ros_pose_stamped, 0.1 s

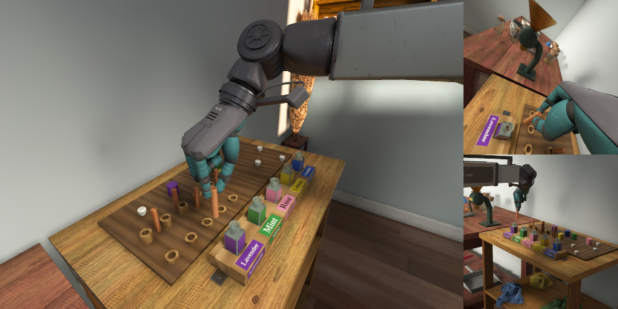R 676 200 157, 1 1 -100, 38 93 1, 0, tips 15 40 121, 16 62 122, 7 32 71, -8 29 65, -17 31 57. Camera 498 428 367, 47 -75 -46, -85 -52 -2
pose: {position: {x: 0.6763, y: 0.2000, z: 0.1574}, orientation: {x: 0.192, y: 0.981, z: 0.004, w: 0.003}}
gripper: {position: 0.0000}
thumb: {thumb_x: 0.0154, thumb_y: 0.0398, thumb_z: 0.1207}
index: {index_x: 0.0158, index_y: 0.0619, index_z: 0.1222}
middle: {middle_x: 0.0066, middle_y: 0.0324, middle_z: 0.0706}
ring: {ring_x: -0.0077, ring_y: 0.0286, ring_z: 0.0647}
little: {little_x: -0.0168, little_y: 0.0307, little_z: 0.0570}

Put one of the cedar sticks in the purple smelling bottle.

pose: {position: {x: 0.6486, y: 0.1884, z: 0.1544}, orientation: {x: 0.136, y: 0.991, z: 0.003, w: -0.001}}
thumb: {thumb_x: 0.0174, thumb_y: 0.0508, thumb_z: 0.1167}
index: {index_x: 0.0178, index_y: 0.0509, index_z: 0.1192}
middle: {middle_x: 0.0066, middle_y: 0.0324, middle_z: 0.0696}
ring: {ring_x: -0.0079, ring_y: 0.0288, ring_z: 0.0634}
little: {little_x: -0.0160, little_y: 0.0307, little_z: 0.0575}
